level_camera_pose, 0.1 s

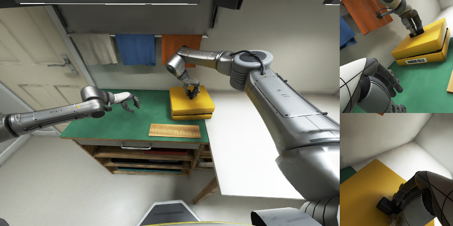R 134 445 612, 2 100 1, 99 -2 11, 12, tips 16 37 134, 25 65 135, 6 65 135, -11 65 131. L -213 474 502, 26 96 14, -62 28 -73, 24, tips 15 -31 135, 25 -70 136, 6 -71 135, -11 -71 132. Base. Head -4 45. Camera 565, 0 72 70, 100 0 0
R534611403502600501599498511012t500500500i500500500m500500500r500500500 L447618375526596514438528427024t500500500i500500500m500500500r500500500 B500500500 E500500

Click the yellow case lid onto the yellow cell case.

R534611403501600501599499510000t498529487i497483494m500492497r499494498 Lm500500501
